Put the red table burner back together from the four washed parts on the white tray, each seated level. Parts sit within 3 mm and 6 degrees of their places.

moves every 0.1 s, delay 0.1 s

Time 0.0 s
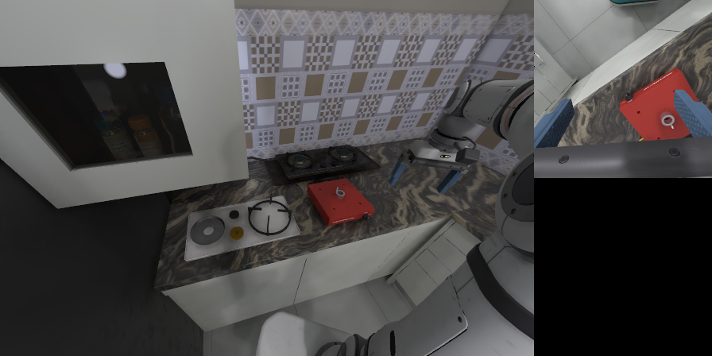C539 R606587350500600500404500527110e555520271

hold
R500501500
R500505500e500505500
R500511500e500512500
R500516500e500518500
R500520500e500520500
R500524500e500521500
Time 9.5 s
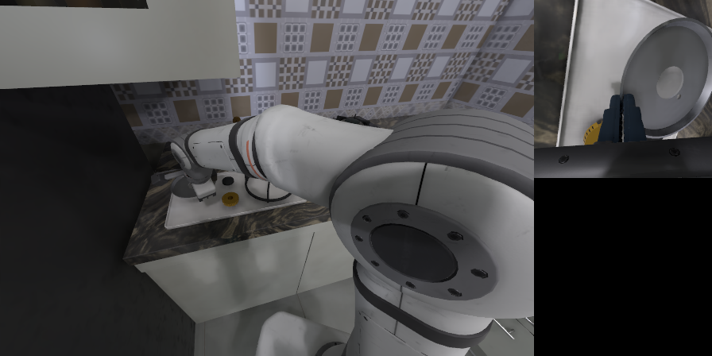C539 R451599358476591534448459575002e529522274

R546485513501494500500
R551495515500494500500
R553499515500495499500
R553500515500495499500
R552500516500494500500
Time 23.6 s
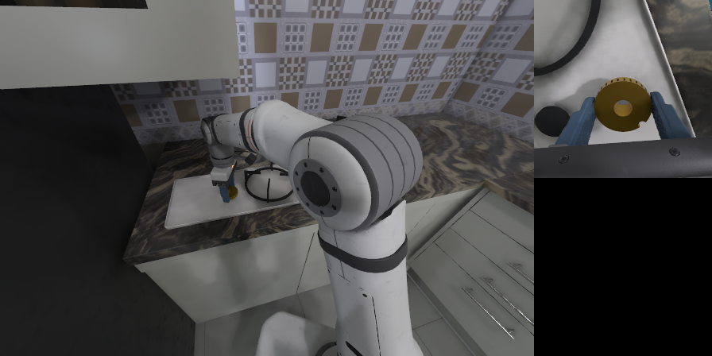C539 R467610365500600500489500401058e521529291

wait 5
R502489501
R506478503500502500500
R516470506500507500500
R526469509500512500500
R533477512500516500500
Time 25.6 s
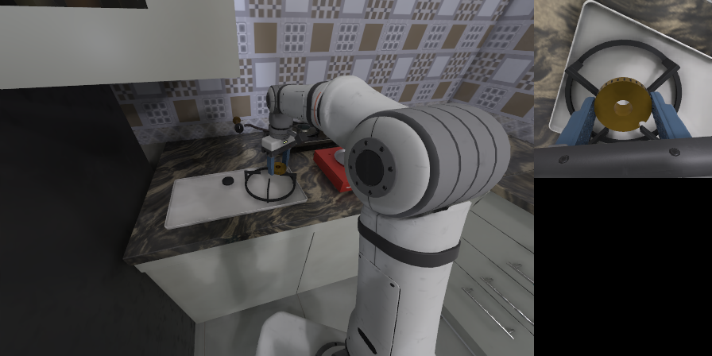C539 R514596383499600500422499438058e538526293

R540498515501519499500
R540499515500519499500
R539498515500520500500
R539498515500520500500
R540498514500519500500
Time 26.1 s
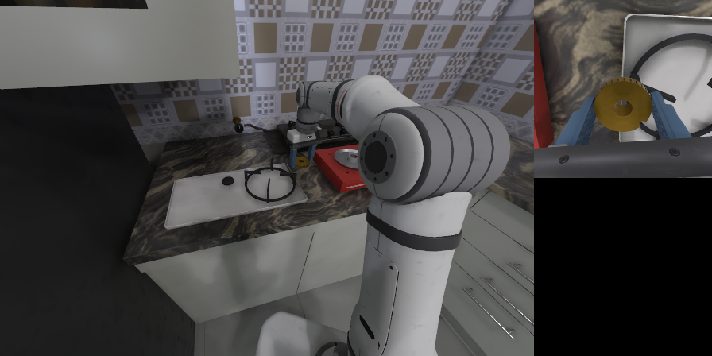C539 R535595391499600500405499470058e544528298

R539498515500519499500
R539498516501519499500
R539498515501519500500
R540497514500520500500
R540497515500520500500
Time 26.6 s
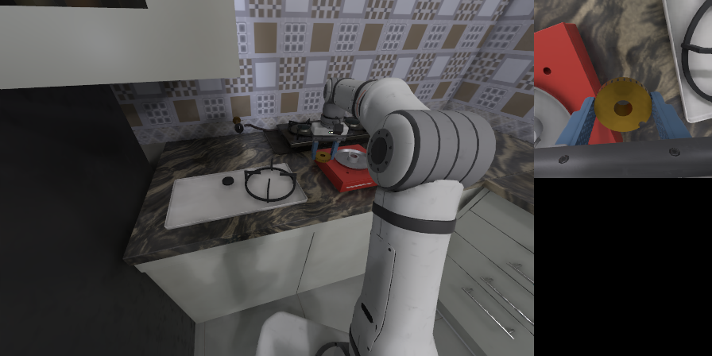C539 R556594399499600500400499505058e551532307

R539497515500519499500
R540497515500519499500
R541497516500518500500
R541498516500514500500
R538499514500509500500
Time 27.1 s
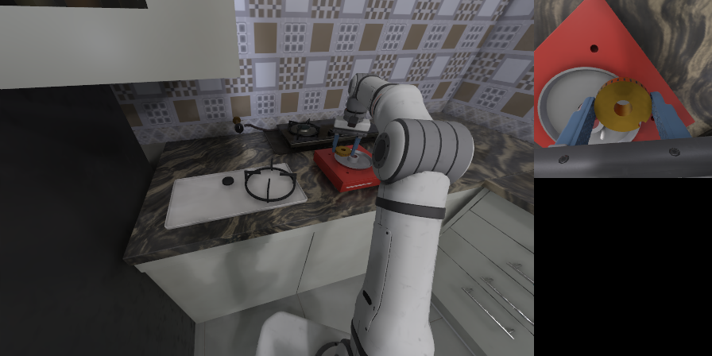C539 R578593408500600500408500539058e560541317

R527502510501505500500
R517505506
R508503503500500499500
hold
hold
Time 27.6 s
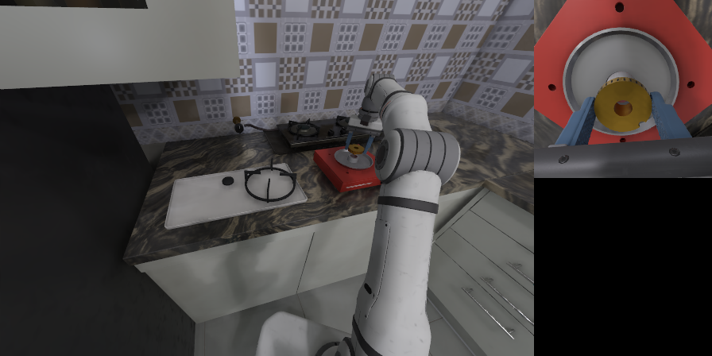C539 R589595412500600500411500545058e565545322

R499499499
R500500499
R500502499
R500505498
R500506498
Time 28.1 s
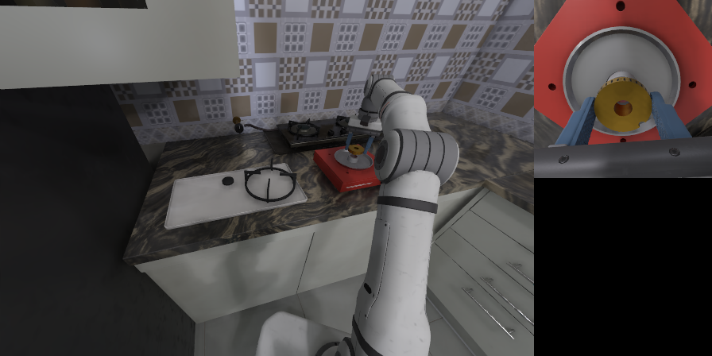C539 R589596412500600500411500545058e564545321

R500507499
R500507499
R499506499
R500506499
R500506500
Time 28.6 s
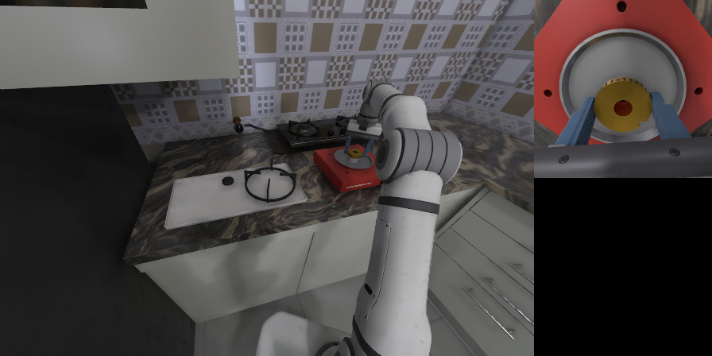C539 R589600411500600500411500545058e564544321

hold
hold
R500501500500500500514
hold
hold
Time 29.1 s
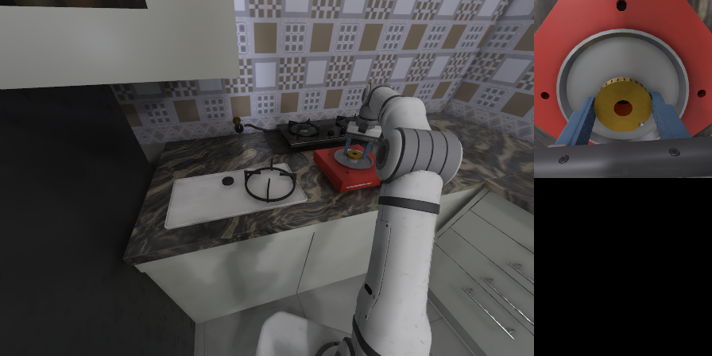C539 R589601411500600500411500545063e564544321

hold
R500498500
R500489500
R497480499
R485476497
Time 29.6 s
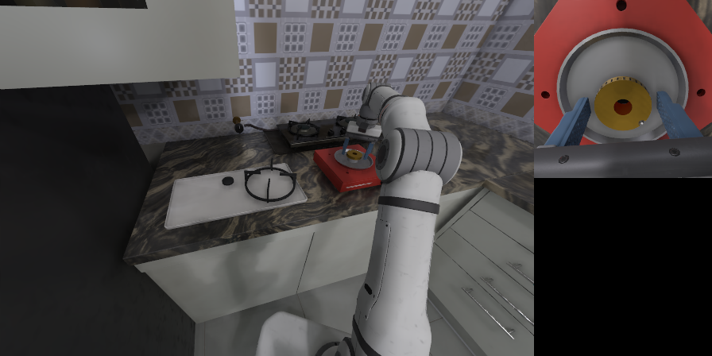C539 R589598411500600500411500545072e564544321

R471478496
R457488494500499500500
R449500492500498500500
R446505492
R446505492500499500500
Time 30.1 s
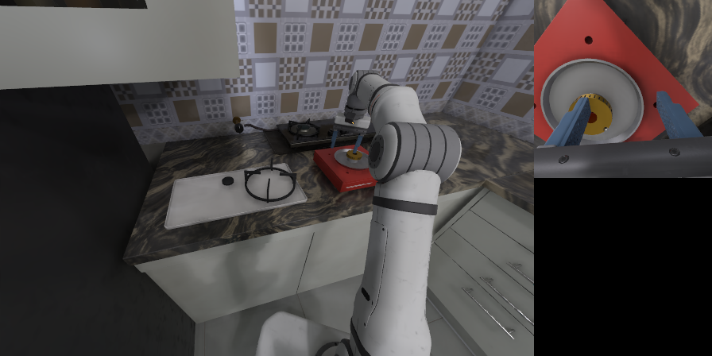C539 R569592408501600500410500543072e554538315

R447505492500498501500
R446504492
R446503492500499500500
R446503492500498500500
R446502492
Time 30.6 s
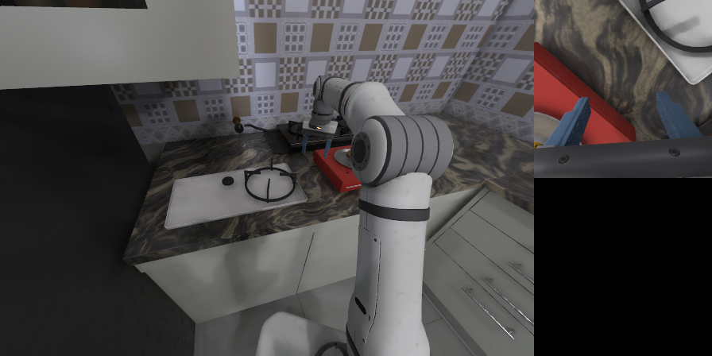C539 R540595404501600500409501541072e543534310

R447502493500499501500
R446502492500498501500
R446502492
R446501492500498500500
R446501493
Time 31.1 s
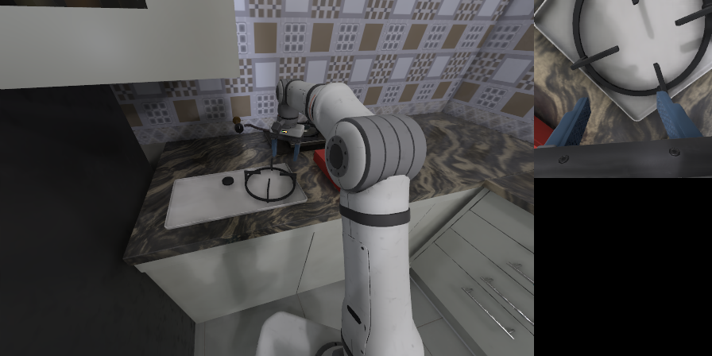C539 R511596400500600501408500538072e532535309

R446501493
R446501492500498501500
R446501492
R446501493
R447504493499499500500
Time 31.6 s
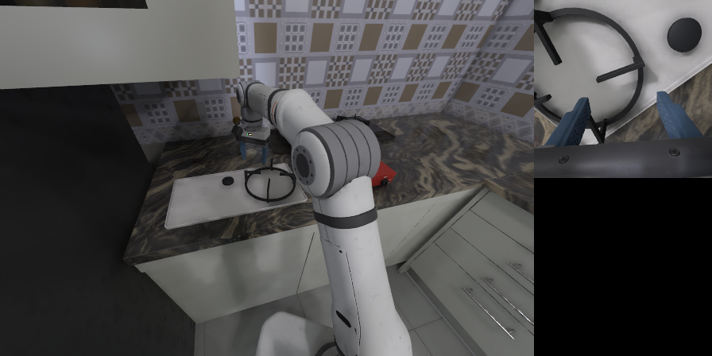C539 R482596395500600501407500536072e520539311

R450508493499498500500
R461517495
R474525496
R487525498
R495518499
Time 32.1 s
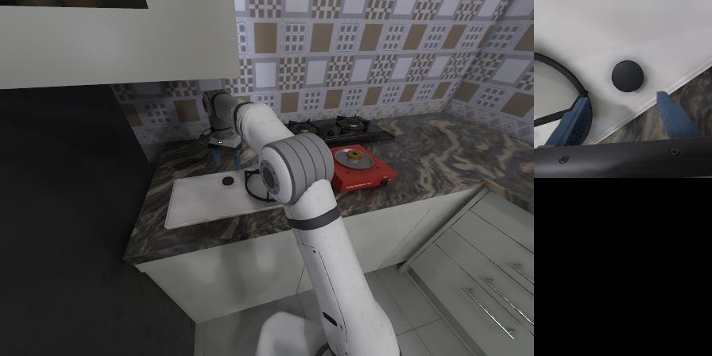C539 R461605392501600500406501534072e511545313

R499509500
R500503500
hold
hold
R501507499501499501500
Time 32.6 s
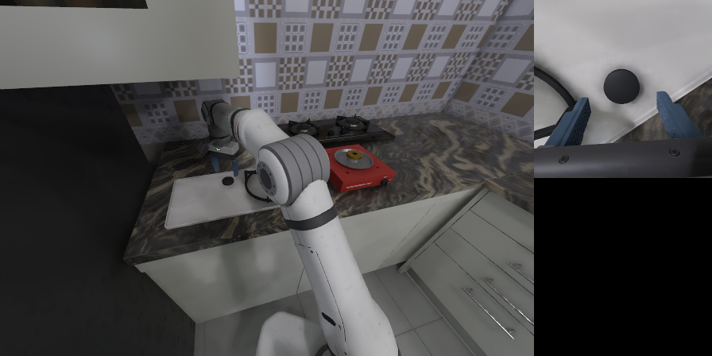C539 R460609392500600500406500534072e510545314

R501514498
R501517498
R500516499
R500514499
R500511499
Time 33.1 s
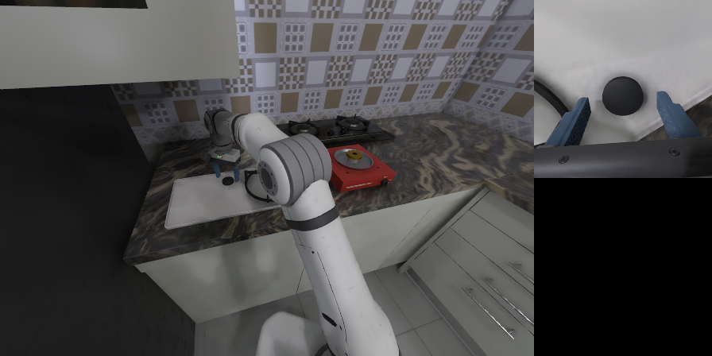C539 R461617392499600500406499533072e511544313

R500507500
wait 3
R500499500500500500460
R500499500500500500460
R500500500500500500460
R500500500500500500460
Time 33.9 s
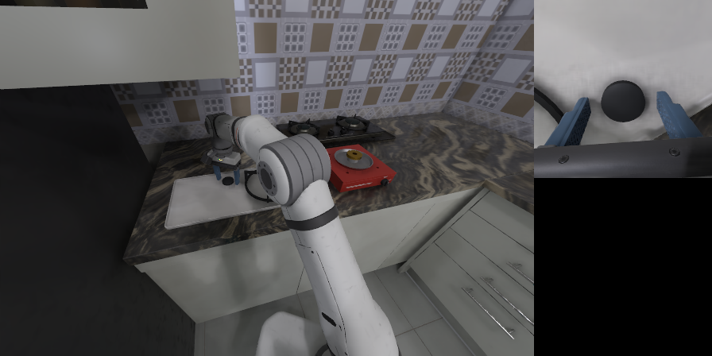C539 R461618392499600500406499533066e511545313

R500500499500500500460
R500500499500500500460
R500500500500500500460
R500500500500500500490
R500498500500500500490
R500494500500500500490
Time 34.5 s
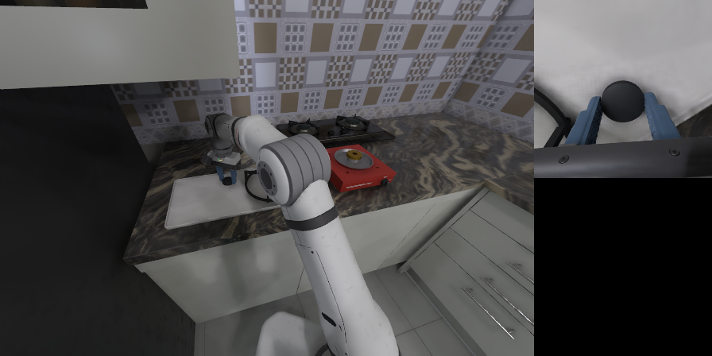C539 R461618391499600500406499533045e511544313

R500490500
R500489500
R500489500
R500489500
R500490500
